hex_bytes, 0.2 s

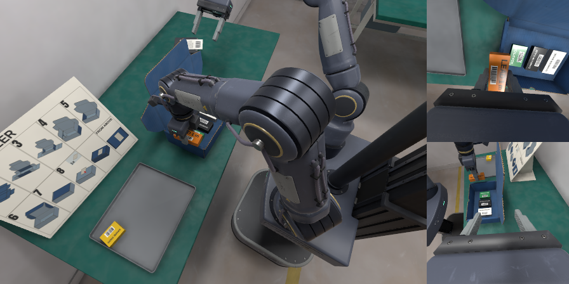R -36 441 700, -38 64 -67, -87 0 49, 75. L -93 586 364, 0 100 -1, 39 1 92, 38. Base. Camera 711, -1 87 50, 100 1 0

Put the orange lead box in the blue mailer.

800800800800800800508850AB580E7F87FE878BE4800800800
